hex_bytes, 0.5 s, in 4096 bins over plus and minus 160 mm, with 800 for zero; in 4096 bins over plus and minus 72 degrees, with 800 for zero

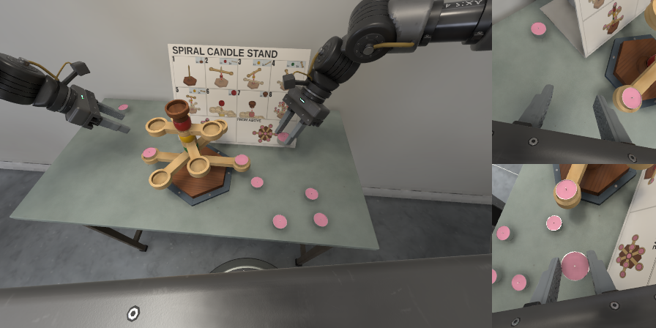R 108 396 372, -43 87 -23, -47 0 88, 36. L -364 391 419, 48 82 31, 54 0 -84, 56. Base. Head -4 55. Camera 1268, 0 82 57, 100 0 0

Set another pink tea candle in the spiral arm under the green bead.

CC6B41849751805940FFF7152018B79B88895C37CB800800800800800
